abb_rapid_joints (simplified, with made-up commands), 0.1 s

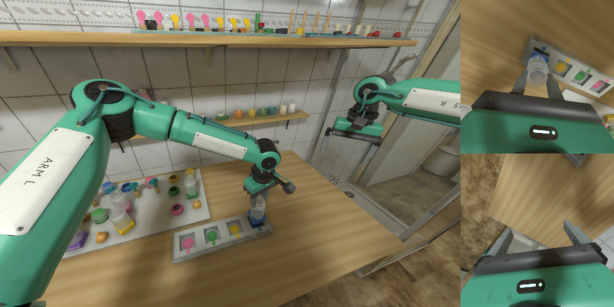R joints 131 54 -122 96 -67 91 -116, 581 -364 1167, 0 0 -100, 47 88 0, 110. L joints 113 3 -113 96 109 -66 118, 514 -92 1012, 5 -2 -100, -55 84 -5, 40. Torso joints 648. Base. Camera 145 0 1459, 83 2 -55, 3 -100 0
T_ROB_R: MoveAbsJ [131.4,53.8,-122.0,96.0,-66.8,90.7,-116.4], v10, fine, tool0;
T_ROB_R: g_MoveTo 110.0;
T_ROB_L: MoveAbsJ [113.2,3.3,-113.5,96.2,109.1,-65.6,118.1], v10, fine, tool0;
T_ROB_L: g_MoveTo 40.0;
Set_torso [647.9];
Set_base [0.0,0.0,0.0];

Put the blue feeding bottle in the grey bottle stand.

T_ROB_L: MoveAbsJ [113.0,3.3,-113.6,96.7,108.9,-65.4,118.0], v20, fine, tool0;
T_ROB_L: g_MoveTo 29.3;
Set_base [0.3,0.0,0.0];
